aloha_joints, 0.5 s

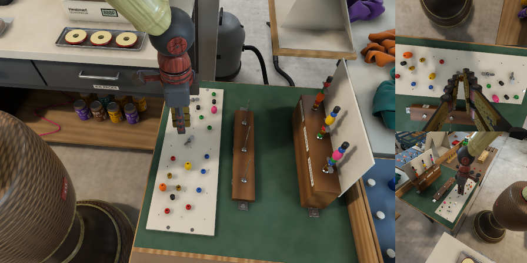R joints -7 15 27 103 0 34 14, 538 64 83, 1 0 -100, 12 99 0, 10. Torso joints 253. Camera 514 -365 665, 9 57 -82, 99 -16 -1
[-0.124, 0.255, 0.478, 1.806, -0.001, 0.592, 0.245, 0.07, 0.253]

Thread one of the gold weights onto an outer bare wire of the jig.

[-0.129, 0.396, 0.351, 1.546, -0.006, 0.842, 0.332, 0.06, 0.253]
